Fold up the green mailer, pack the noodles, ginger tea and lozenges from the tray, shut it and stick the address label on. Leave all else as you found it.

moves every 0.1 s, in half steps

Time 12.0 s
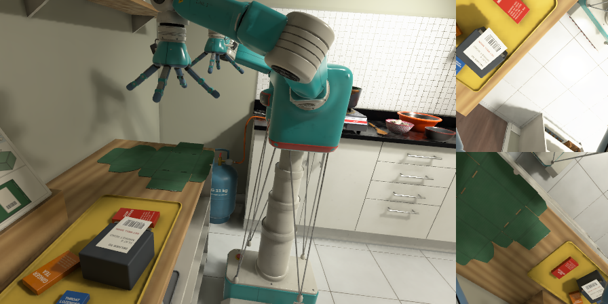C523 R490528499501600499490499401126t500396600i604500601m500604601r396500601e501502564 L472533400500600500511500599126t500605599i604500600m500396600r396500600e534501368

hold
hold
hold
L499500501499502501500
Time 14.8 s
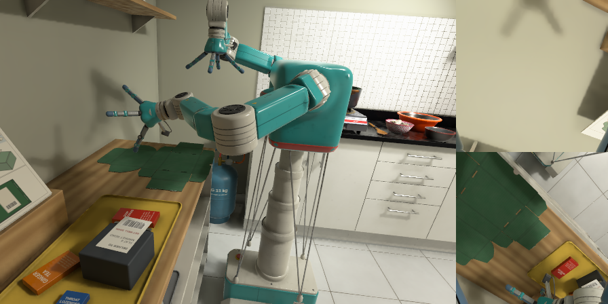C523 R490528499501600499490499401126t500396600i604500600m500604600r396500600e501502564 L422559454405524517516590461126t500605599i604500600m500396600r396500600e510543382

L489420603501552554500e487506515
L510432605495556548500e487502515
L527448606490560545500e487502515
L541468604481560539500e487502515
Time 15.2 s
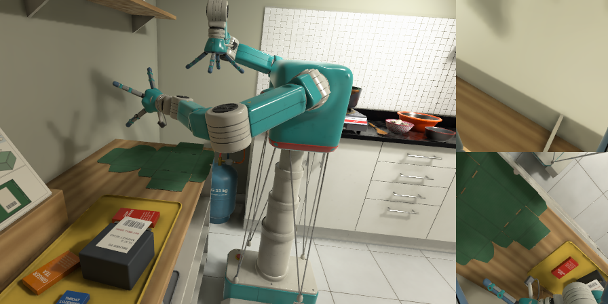C523 R490528499501600499490499401126t500396600i604500600m500604600r396500600e501502564 L423546475414496551472587460126t500605599i604500600m500396600r396500600e506543385

L551490597475558532500e485500516
L556508590468558527500e484496518
L556528576462556521500e484496518
L554548562454550515500
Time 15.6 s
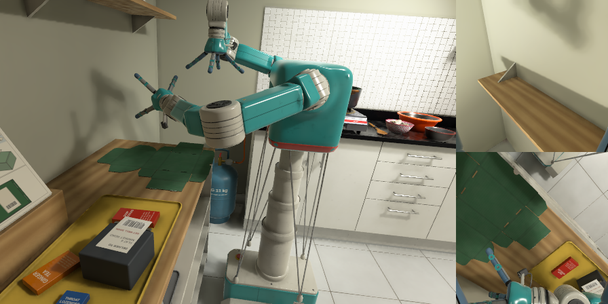C523 R490528499501600499490499401126t500396600i604500600m500604600r396500600e501502564 L437549497448500586435566461126t500605599i604500600m500396600r396500600e503543389

L544564544450542511500e485492516
L534572528447536508500e487498518
L524580511445528505500e485496519
L513580493443520503500e485492519
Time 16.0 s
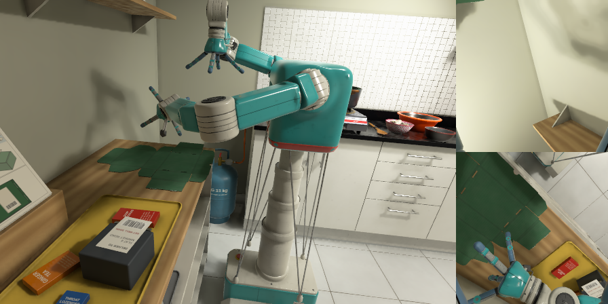C523 R490528499501600499490499401126t500396600i604500600m500604600r396500600e501502564 L444567502469534589422545456126t500605599i604500600m500396600r396500600e499541393

L502578479442514502500e487492518
L491572467443508503500e487490518
L483564458446502506500e487492518
L476554451449496506500e488494517
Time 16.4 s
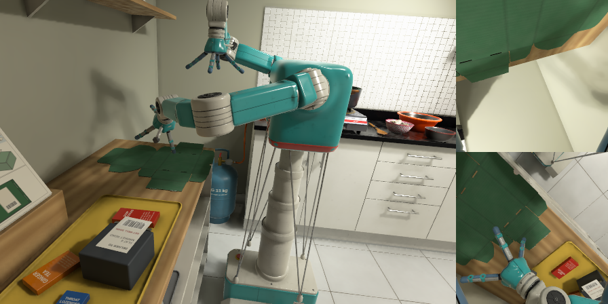C523 R490528499501600499490499401126t500396600i604500600m500604600r396500600e501502564 L441584494471566569419521446126t500605599i604500600m500396600r396500600e497540397

L474542448453494505500e489492515
L472532447457492507500e489494515
L472524449460490507500e489492515
L474516454464488509500e491494514
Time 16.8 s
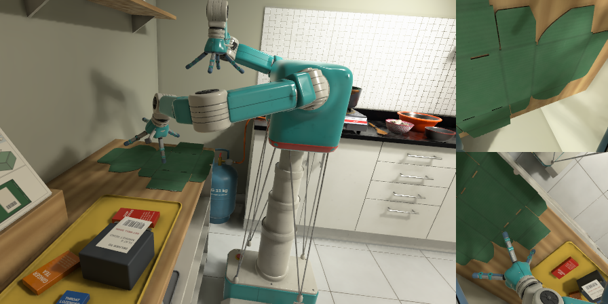C523 R490528499501600499490500401126t500396600i604500600m500604600r396500600e501502564 L434592482463583543422498437126t500605599i604500600m500396600r396500600e495538400

L476508457470488509500e494492508
L480504461476488506500e495496507
L481500468481490506500e497498506
L485498475484494506500e497498506
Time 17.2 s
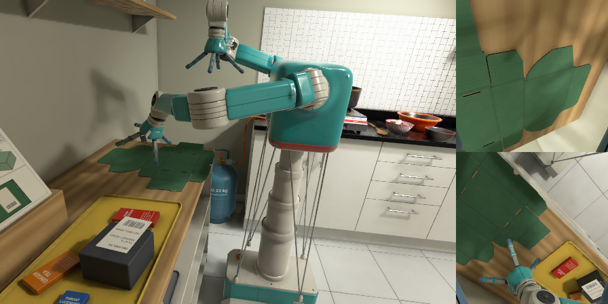C523 R490528499501600499490499401126t500396600i604500600m500604600r396500600e501502564 L429593474456586525428483432126t500605599i604500600m500396600r396500600e494537401

L492498483488496505500
L498498491493496501500
L500496497
L503496500500500500500
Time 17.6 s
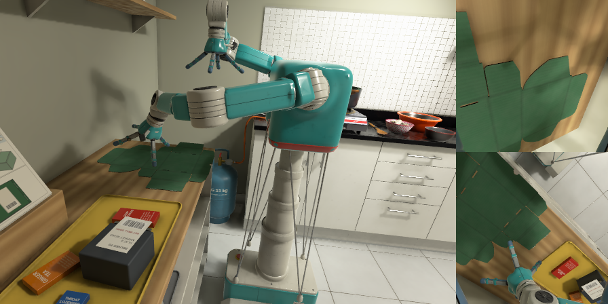C523 R490528499501600499490499401126t500396600i604500600m500604600r396500600e501502564 L428594472455587520430479432126t500605599i604500600m500396600r396500600e493536402

hold
hold
hold
hold
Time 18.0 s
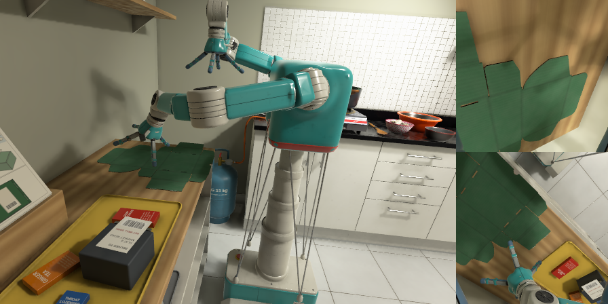C523 R490528499501600499490499401126t500396600i604500600m500604600r396500600e501502564 L428593472454587520430479432126t500605599i604500600m500396600r396500600e493536402

hold
L503494500
hold
hold
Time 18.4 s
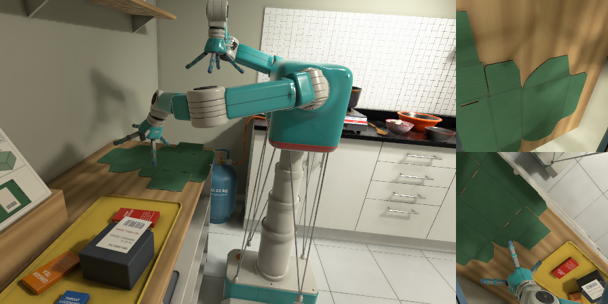C523 R490528499501600499490499401126t500396600i604500600m500604600r396500600e501502564 L428593472454587520430479432126t500605599i604500600m500396600r396500600e493536402

hold
hold
R497498500499502501500
R489502500496506504500
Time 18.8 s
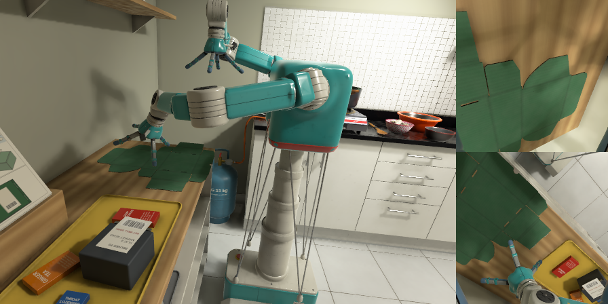C523 R489528499500600498488499401126t500396600i604500600m500604600r396500600e501502564 L428593472454587520430479432126t500605599i604500600m500396600r396500600e493536402

R479506501493510507500
R469508502488514508500
R457510504485518511500
R447514505482520513500
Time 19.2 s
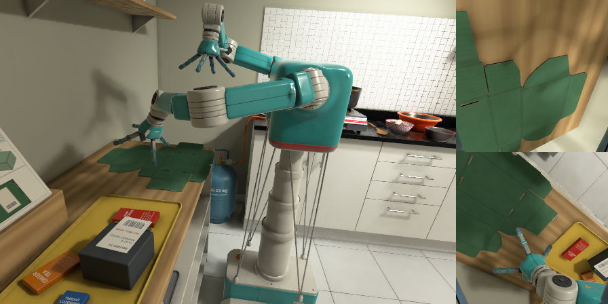C523 R481530499492599490477488403126t500396600i604500600m500604600r396500600e500505568 L428593472454587520430479432126t500605599i604500600m500396600r396500600e493536402

R437516509480524516500
R429518514478528520500e491536538
R419516521477530522500
R410518526474530524500
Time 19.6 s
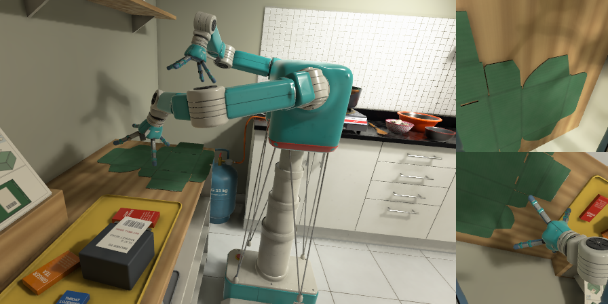C523 R463535502474594477461468414126t500396600i604500600m500604600r396500600e498511576 L428593472454587520430479432126t500605599i604500600m500396600r396500600e493536402

R401518537472532529500
R398516548472534531500
R396516558473534536500
R398514570473532539500
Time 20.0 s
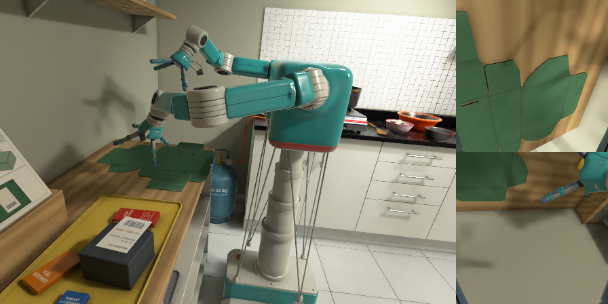C523 R443538512450581470453445431126t500396600i604500600m500604600r396500600e498521589 L428593472454587520430479432126t500605599i604500600m500396600r396500600e493536402

R402512580474530543500
R410510591476528544500
R424510598480524546500
R438510601484520547500
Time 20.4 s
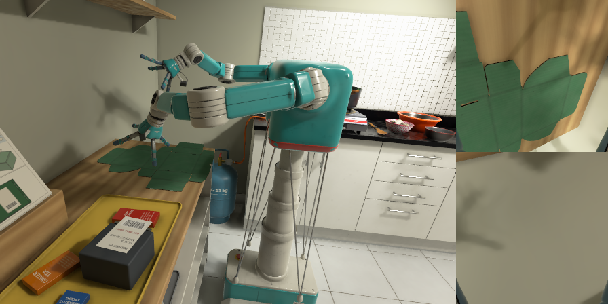C523 R422541531421554471463420452126t500396600i604500600m500604600r396500600e503533604 L428593472455587520430479432126t500605599i604500600m500396600r396500600e493536402

R454506597491512549500e540556567
R473496582499502552500e543540567
R494480549509488557500e538532552
R512468516519476559500e535520547
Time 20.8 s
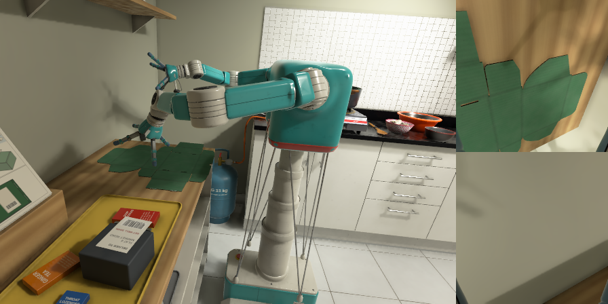C523 R415540548406519470497411454126t500396600i604500600m500604600r396500600e512543617 L428593472455587520430479432126t500605599i604500600m500396600r396500600e493536402

R526464490523470558500e526510534
R532462467521466552500e518510519
R536462448517462545500e507508505
R539470439516460537500e500506497
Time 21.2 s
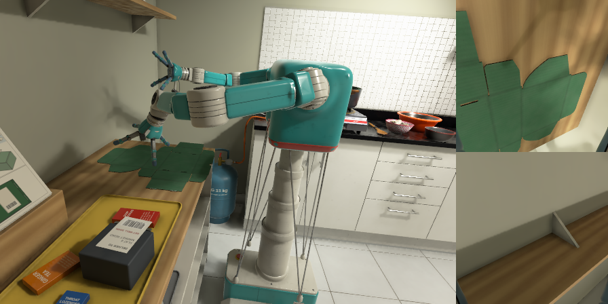C523 R421532541415490448542427447126t500396600i604500600m500604600r396500600e515544622 L428593472454587520430479432126t500605599i604500600m500396600r396500600e493536402

R545490437520458531500e497502497
R549510441527458524500e497502497
R549528447533460518500e499504496
R547546454538462511500e497504494
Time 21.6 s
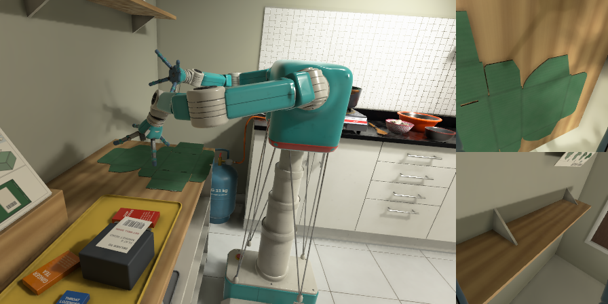C523 R433536527441492419572449453126t500396600i604500600m500604600r396500600e515545621 L428593472454587520430479432126t500605599i604500600m500396600r396500600e493536402

R542562463542466507500e497504494
R535576476548472502500e499504496
R529584490550478498500e497500497
R520590506551486496500e497502497
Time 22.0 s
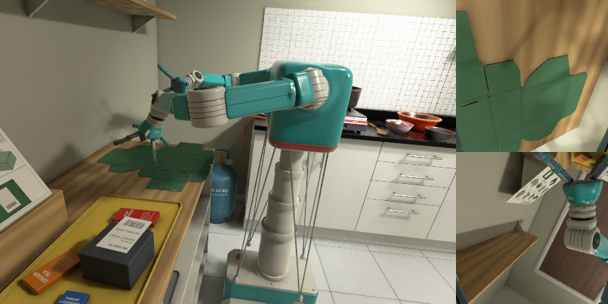C523 R440552522457518412581463453126t500396600i604500600m500604600r396500600e514545620 L428593472455587520430479432126t500605599i604500600m500396600r396500600e493536402

R512590519553492495500e497500497
R506586530553496492500e499502496
R498580540551502494500e497502494
R494572549548506493500e497500497
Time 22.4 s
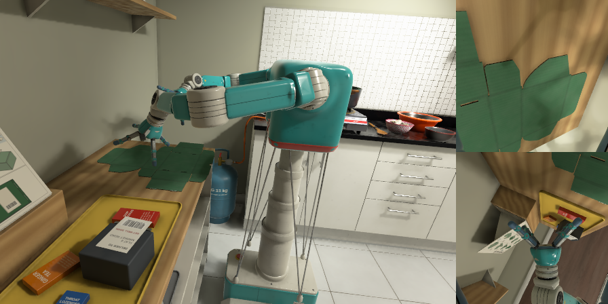C523 R441573529462553424581480445126t500396600i604500600m500604600r396500600e514546619 L428593472454587520430479432126t500605599i604500600m500396600r396500600e493536402

R489564556546510493500e497498497
R488554560544514495500e497498497
R488544560541514497500e497498497
R486536559537516499500e497500497
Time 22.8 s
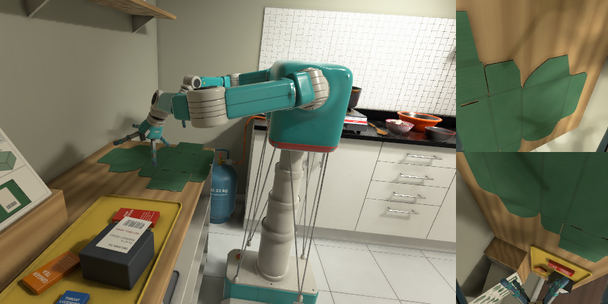C523 R438587545458578453574499433126t500396599i604500600m500604600r396500600e514546619 L428593472454587520430479432126t500605599i604500600m500396600r396500600e493536402

R486528556531516498500e497500497
R488522552528516498500e499502496
R490514548525516501500e500502497
R493510539521514502500e499500499
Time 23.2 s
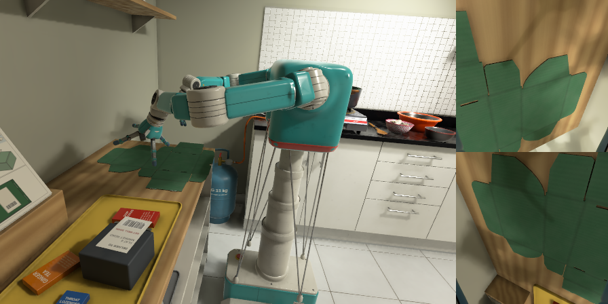C523 R435592557454585475565514425126t500395599i604500600m500604600r396500600e513546619 L428593472454587520430479432126t500605599i604500600m500396600r396500600e493536402

R494506532517512501500e499500499
R495502527513508502500e499500499
R498500518508506500500
R501500510506504500500
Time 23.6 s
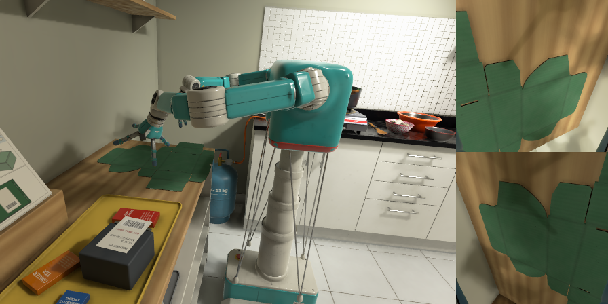C523 R434593563452587485561520423126t500395599i604500600m500604600r396500600e513546618 L428593472454587520430479432126t500605599i604500600m500396600r396500600e493536402

hold
hold
hold
hold
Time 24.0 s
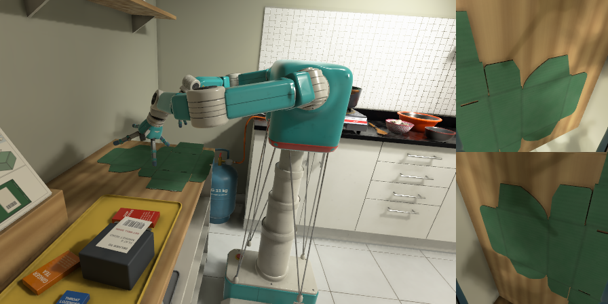C523 R434593563452587486560521423126t500395599i604500600m500604600r396500600e513546618 L428593472454587520430479432126t500605599i604500600m500396600r396500600e493536402

R503494500
R504494499
hold
hold
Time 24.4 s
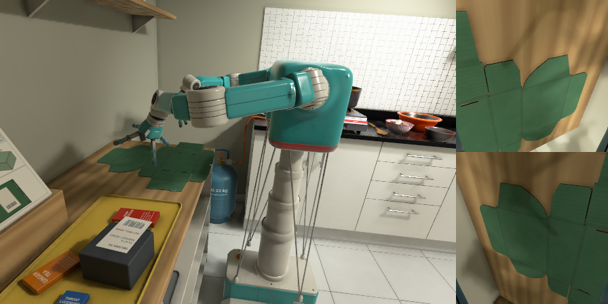C523 R434593563452587486560521423126t500395599i604500600m500604600r396500600e513545618 L428593472454587520430479432126t500605599i604500600m500396600r396500600e493536402

hold
R501520501t500506505i492500508m500492508r508500508 L503520500t500494506i492500508m500508508r508500508
R501544501t500511509i488500510m500488510r512500510 L503544500t500489510i488500511m500512511r512500511
R501556499i490500508m500490508r510500508 L501556499t500491507i490500508m500510508r510500508
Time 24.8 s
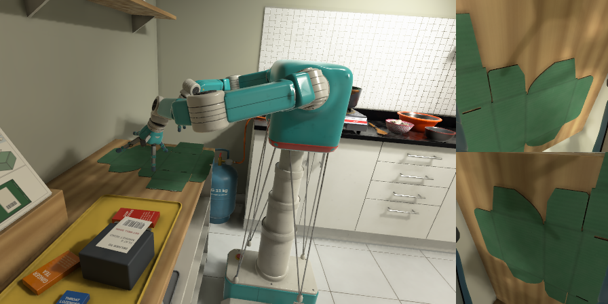C523 R434600563452587486560521423126t500409613i595500609m500595609r405500609e514548618 L428600472455587520430479432126t500592612i594500611m500406611r406500611e493539403

R500550500i492500505m500492505r508500505 L501550499t500497500i497500502m500503502r503500502
R501528501i490500506m500490506r510500506 L503530500i501500498m500499498r499500498
R503508500t500498496i489500508m500489508r511500508 Lt500501497i508500493m500492493r492500493
Rt500505502i488500508m500488508r512500508 Lt500494504i515500486m500485486r485500486
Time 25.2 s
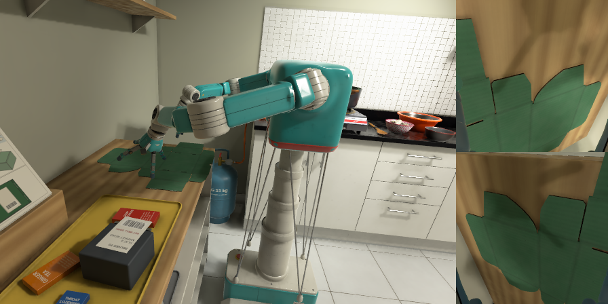C523 R434606563452587486560521423126t500408610i584500617m500584617r416500617e514552617 L428605472454587520430479432126t500592610i593500611m500407611r407500611e494543404

Rt500507505i488500508m500488508r512500508 Lt500488509
Rt500512509i487500506m500487506r513500506 Lt500488509
Rt500511508i486500503m500486503r514500503 Lt500487508
Rt500513507i487500501m500487501r513500501 Lt500488506
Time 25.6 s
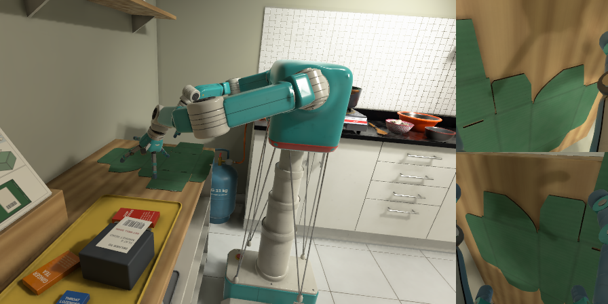C523 R434606563452587486560521423126t500419619i570500623m500570623r430500623e514552617 L428605472454587520430479432126t500579620i603500602m500397602r397500602e494543404

Rt500512505i488500500m500488500r512500500 Lt500490503
Rt500510503i489500500m500489500r511500500 Lt500492501
Rt500509501i488500500m500488500r512500500
Rt500510500i488500500m500488500r512500500 Lt500499500
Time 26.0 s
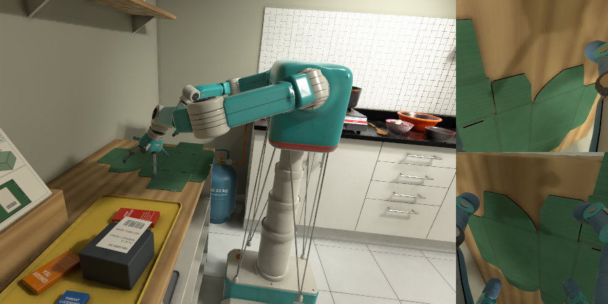C523 R434606563452587486560521423105t500435624i553500623m500553623r447500623e514552617 L428605472454587520430479432126t500567623i603500602m500397602r397500602e494543404

Rt500510500i496500500m500496500r504500500 Lt500502500
Rt500510500i495500500m500495500r505500500
Rt500510500
Rt500511500 Lt500508497i500500499m500500499r500500499
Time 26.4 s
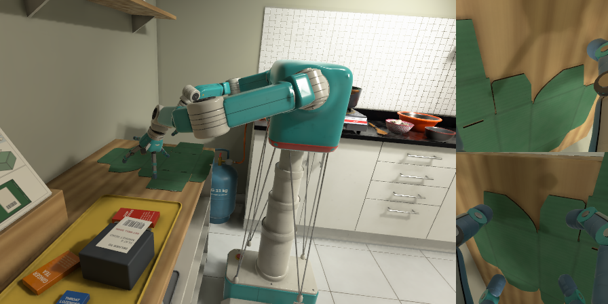C523 R434606563452587486560521423086t500448624i548500623m500548623r452500623e514552617 L428605472454587520430479432126t500569623i603500602m500397602r397500602e494543404

Rt500504499i491500499m500491499r509500499 Lt500501500i492500509m500508509r508500509
Rt500516498i472500494m500472494r528500494 Lt500507498i498500502m500502502r502500502
Rt500502500i501500500m500501500r499500500 Lt500497501i491500506m500509506r509500506
Rt500499500 Lt500496501i490500506m500510506r510500506
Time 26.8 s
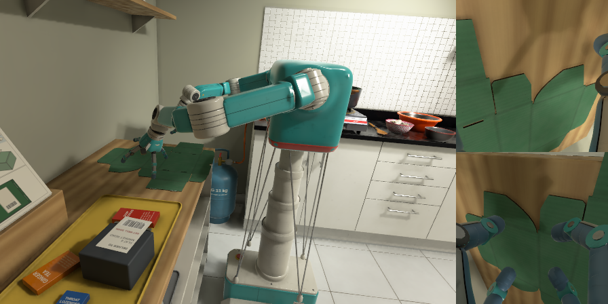C523 R434606563452587486560521423059t500459623i532500621m500532621r468500621e514552617 L428605472454587520430479432126t500574622i597500607m500403607r403500607e494543404

Li488500508m500512508r512500508
Lt500498501i488500509m500512509r512500509
Li488500508m500512508r512500508
Li487500508m500513508r513500508
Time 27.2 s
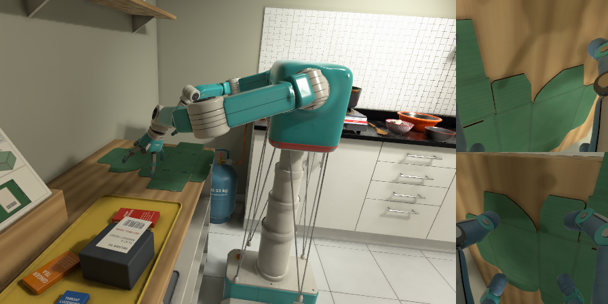C523 R434606563452587486560521423079t500454623i546500623m500546623r454500623e514552617 L428605472454587520430479432126t500570623i581500619m500419619r419500619e494543404

Lt500499500i486500506m500514506r514500506
Lt500498499i488500503m500512503r512500503
Li490500501m500510501r510500501
Lt500498500i487500500m500513500r513500500
